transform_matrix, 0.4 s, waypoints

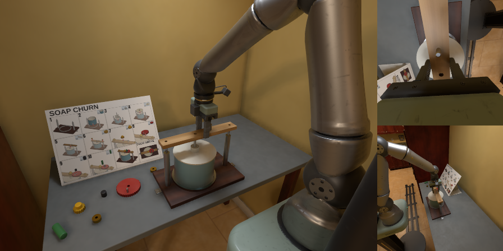R 450 81 1018, -1 -1 -100, -100 1 1, 43. Camera -114 441 1401, 78 -41 -47, -46 -89 1
matrix: -0.009 -1.000 -0.007 0.450 -1.000 0.009 -0.009 0.081 0.009 0.007 -1.000 1.018; gripper: 0.043

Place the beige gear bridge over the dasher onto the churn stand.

matrix: -0.009 -1.000 -0.006 0.450 -1.000 0.009 -0.009 0.081 0.009 0.006 -1.000 1.009; gripper: 0.033
